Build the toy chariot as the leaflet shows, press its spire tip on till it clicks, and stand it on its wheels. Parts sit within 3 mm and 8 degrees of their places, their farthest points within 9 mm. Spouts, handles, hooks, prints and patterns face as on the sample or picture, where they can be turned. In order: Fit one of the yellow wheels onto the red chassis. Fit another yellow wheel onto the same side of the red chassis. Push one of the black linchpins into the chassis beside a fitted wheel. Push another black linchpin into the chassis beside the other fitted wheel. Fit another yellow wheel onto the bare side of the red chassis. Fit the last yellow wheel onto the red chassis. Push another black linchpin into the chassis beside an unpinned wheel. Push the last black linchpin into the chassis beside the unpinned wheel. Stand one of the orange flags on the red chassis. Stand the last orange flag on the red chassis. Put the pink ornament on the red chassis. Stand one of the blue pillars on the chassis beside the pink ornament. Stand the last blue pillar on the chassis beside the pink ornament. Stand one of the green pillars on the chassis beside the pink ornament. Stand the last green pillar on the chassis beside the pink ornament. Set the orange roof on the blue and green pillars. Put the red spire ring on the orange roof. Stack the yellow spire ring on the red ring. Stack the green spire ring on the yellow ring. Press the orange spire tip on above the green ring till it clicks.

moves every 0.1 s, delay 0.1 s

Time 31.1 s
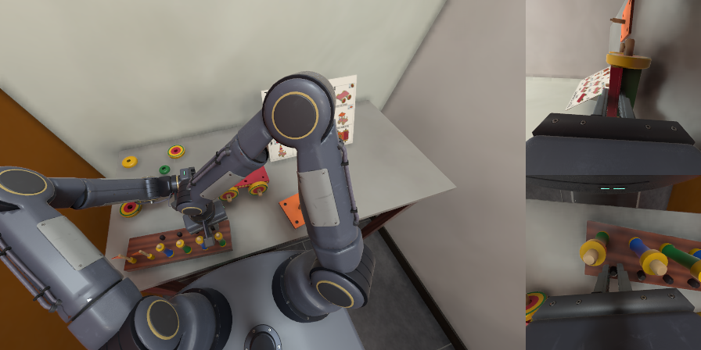C555 R459659306499600502410500456013e514544310 L463648350595515529486599495017e389576290

hold
R501496499
R501491499
R501484499
R502478500
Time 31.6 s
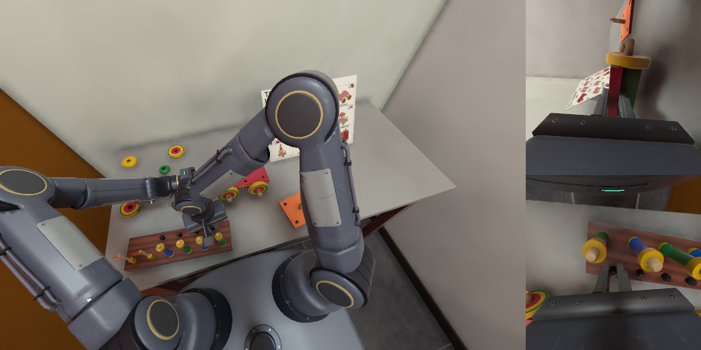C555 R459657306499600501410500456013e515543309 L463648350595515529486599495017e389576290

R503474501
R506472504
R514477510499502501500
R522484518499503502500
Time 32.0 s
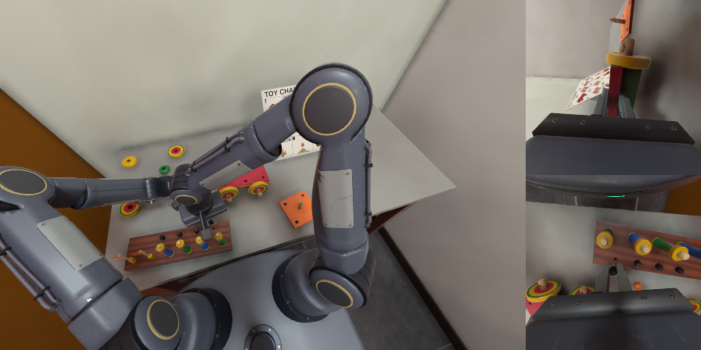C555 R461646307499600501410500456013e522540307 L463648350595515529486599495017e389576290

R532492526499504503500
R540498532499505504500
R543501534498505504500
R544502535498505504500
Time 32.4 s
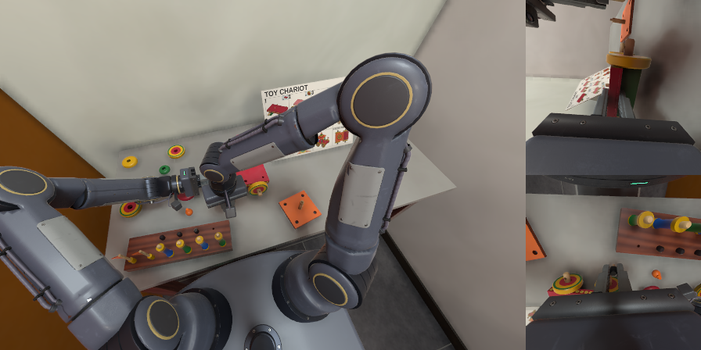C555 R475643319494600499408494462013e537537307 L462648350595515529486599495017e389576290

R543502535499505504500
R540503533499505504500
R534505528499504503500
R526507521499503502500
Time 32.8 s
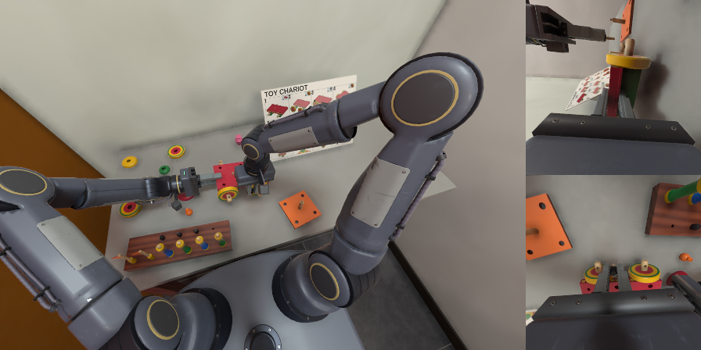C555 R493645334487599497406487469013e552537305 L462648350595515529486599495017e389576290

R516507513500502501500
R508506506
R502503501500501500500
R501501500
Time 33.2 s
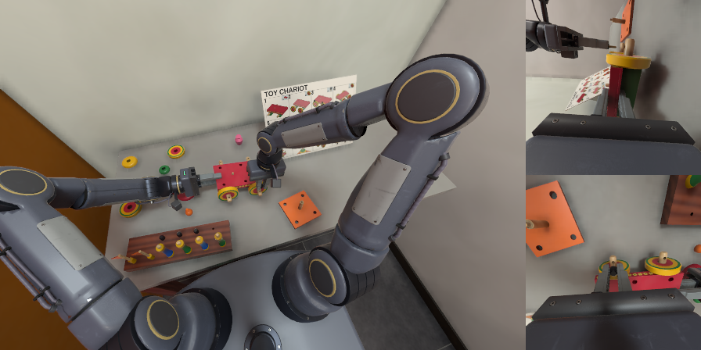C555 R498648339486599497405485471013e556538307 L462648350595515529486599495017e389576290

hold
hold
hold
R500501499
R500503498501500501500
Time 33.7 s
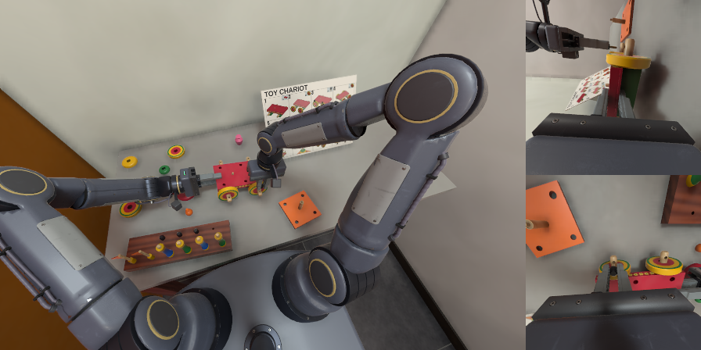C555 R499648339486599497405485472013e556539307 L462648350595515529486599495017e389576290

R500504498
R500505498
R500505499
R500505499
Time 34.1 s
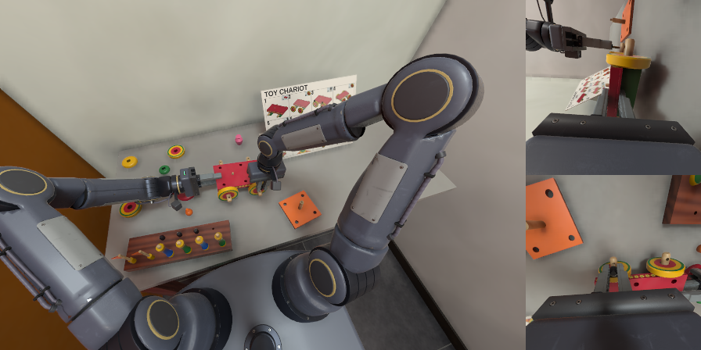C555 R498650339485599498405485472013e555539308 L462648350595515529486599495017e389576290

R500505499
R500505498
R500505499
R500505499
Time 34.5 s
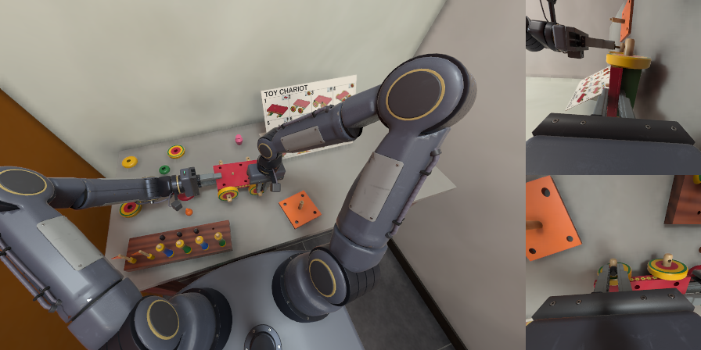C555 R498652339485599498405485472013e554540309 L462648350595515529486599495017e389576290

R500506499
R500506499
R500506499
R500506499
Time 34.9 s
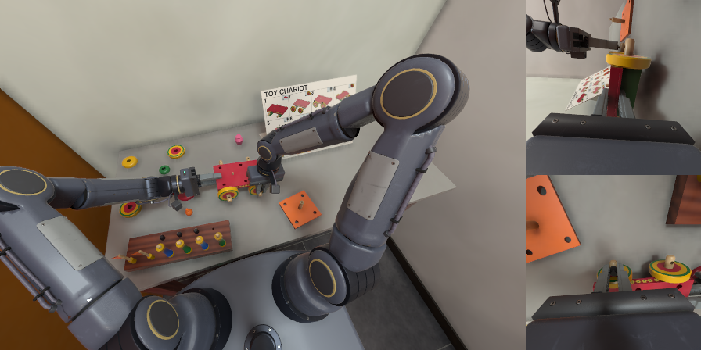C555 R498654339485599498405485472013e554540311 L462648350595515529486599495017e389576290

R500507499
R500506499
R500508499 L501498499499500498500
hold
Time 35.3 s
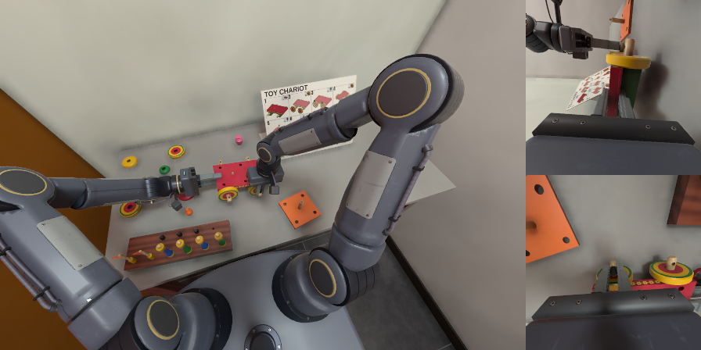C555 R497655339484599498405485472013e553541312 L462648350595515529486599496017e389576291

hold
R500504499500500500513
R500500499
R500499498
R500499498500500500500
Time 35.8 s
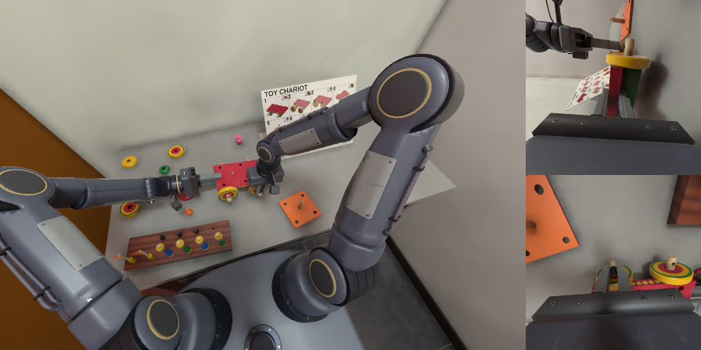C555 R497655339485599498405484472015e553541312 L462648350595515529486599495017e389576290

hold
R501498500
R502494500
R501489499
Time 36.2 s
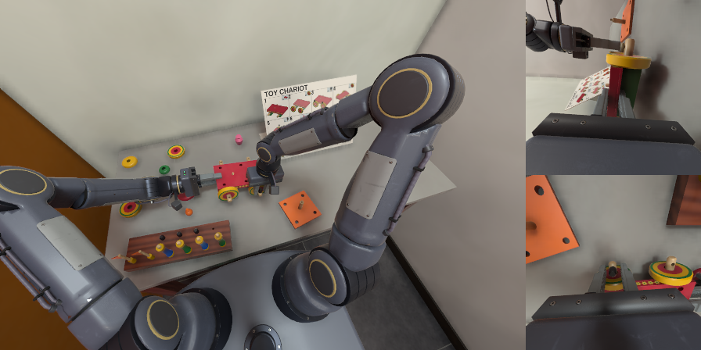C555 R497655339485599497405485472026e553541311 L463648350595515529486599495017e389576290

R498482496 L500498499501500499500
R493477492501500499505
R482479485502501498500e497494490
R470486478503502498500
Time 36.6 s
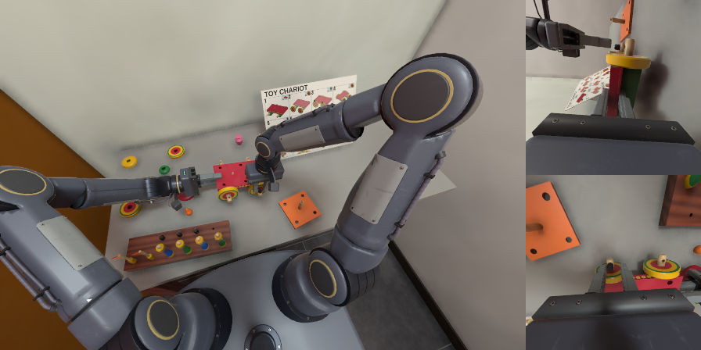C555 R496648337485599498405485472026e555538306 L462648350595515529485599495017e389576290

R459495471504503498500
R451501466505503497500
R448504464505503497500
R448505464505503497500
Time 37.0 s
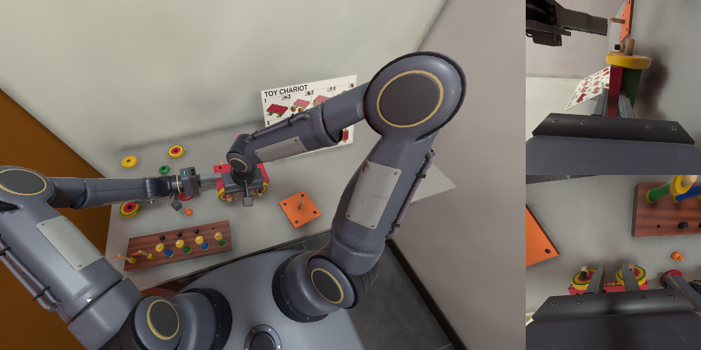C555 R480645326489599504404491475031e543536305 L462648350595515529485599495017e389576290

R448506464504503497500
R449506464504503498500
R457507469504502498500
R467508476504501499500
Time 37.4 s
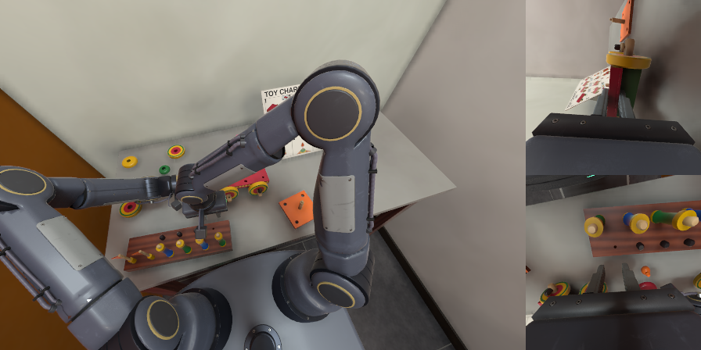C555 R457648311495599512402497479031e520538302 L463648350595515529486599495017e389576290

R477508484502501499500
R488507491501501500500
R496504496 L502498500
hold
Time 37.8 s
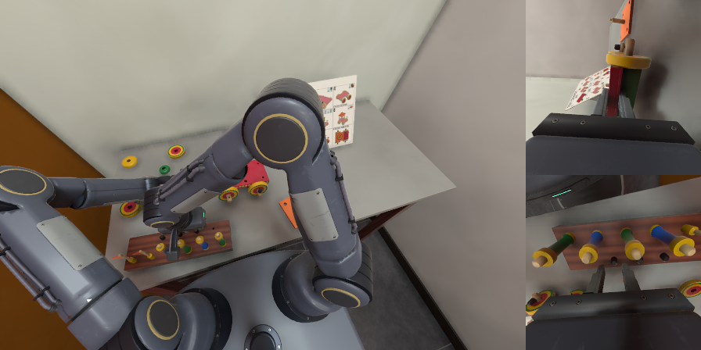C555 R446651304497599515402500480031e507541298 L463648350595515529486599495017e389576290

hold
hold
hold
R501502500
R501504500
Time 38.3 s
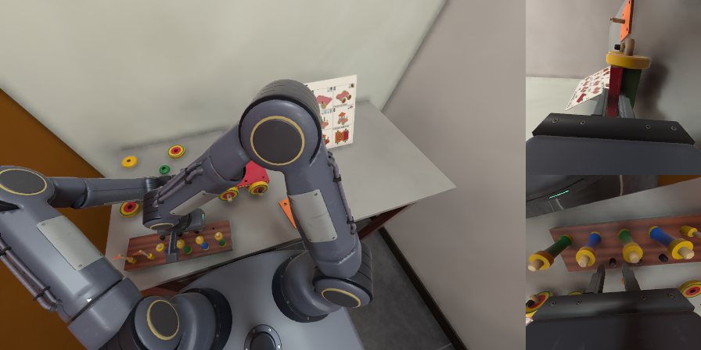C555 R446651303497599516402500480031e506542298 L463648350595515529486599495017e389576290

R502509499
R502512499e493506505
R501513499
R501510500
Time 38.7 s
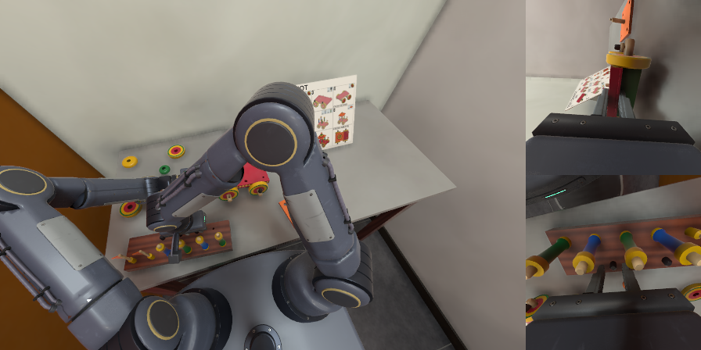C555 R446655303497599515402500480031e504543299 L463648350595515529486599495017e389576291

R501507499
R501504499500500500500
hold
hold
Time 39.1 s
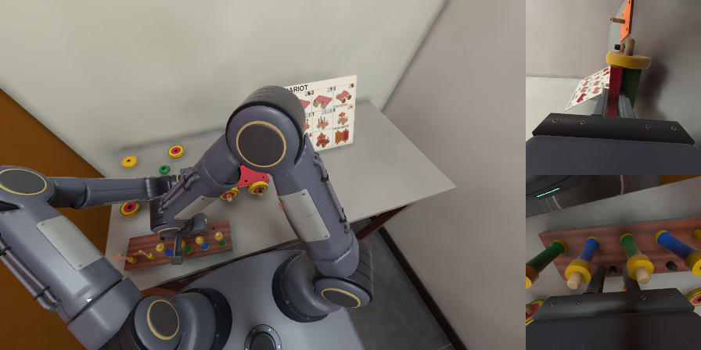C555 R446659303497599515402500480031e502544299 L463648350595515529486599495017e389576290

R501499500500500500469
hold
hold
hold
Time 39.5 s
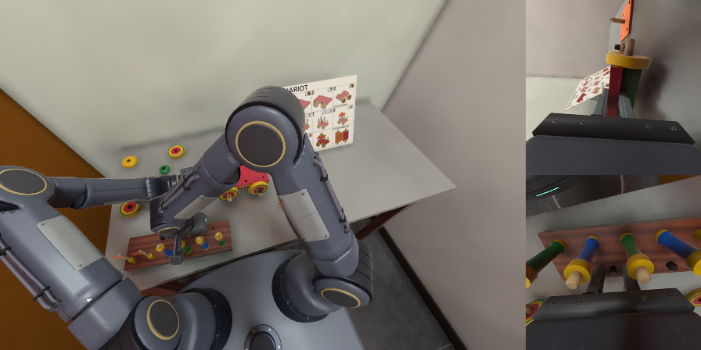C555 R446659303497599515402500480031e502545300 L463648350595515529486599495017e389576290

hold
hold
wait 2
R501496499
R501491499
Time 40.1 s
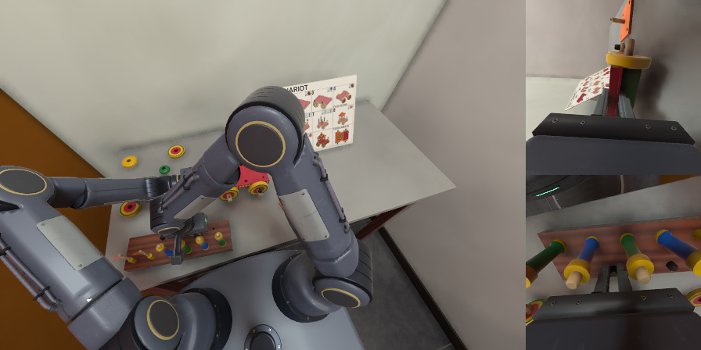C555 R446659303497599515402500480013e502545300 L463648350595515529486599495017e389576290

R501484499
R502478500
R503473501
R506472504500500501500
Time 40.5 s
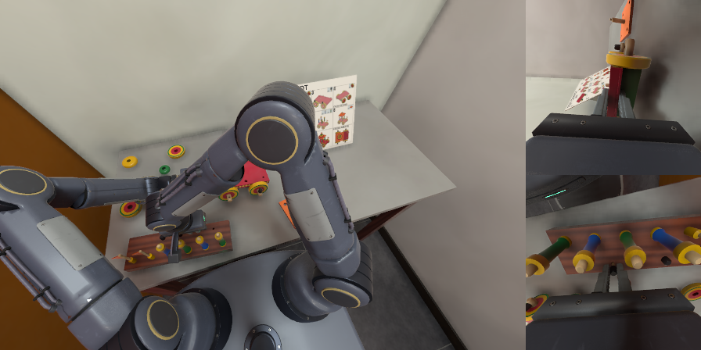C555 R446653303497599515402500480013e506542299 L463648350595515529486599495017e389576290

R512476511499499502500
R520482520499498503500
R529489529499497504500
R535494534499497505500
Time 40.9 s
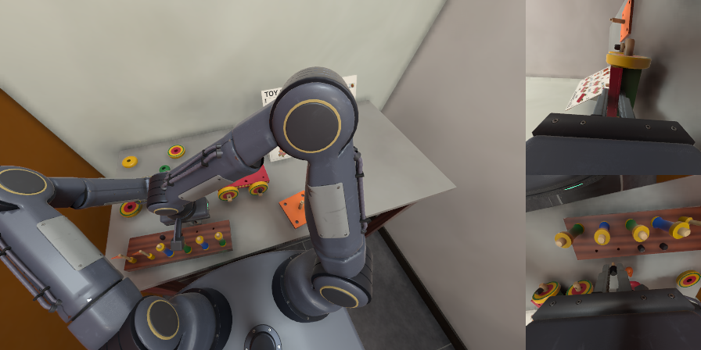C555 R450643309494599514402497479013e517538300 L463648350595515529486599495017e389576291

R538497537499496506500
R537498536499496506500
R532501532499497504500
R523504524500498503500
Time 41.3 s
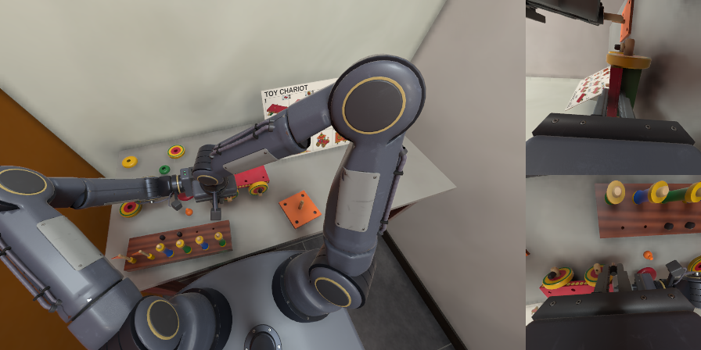C555 R466641324484598512404488473013e536536304 L463648350595515529486599495017e389576290

R514506514500499502500
R507506506500499501500
R503504502
hold
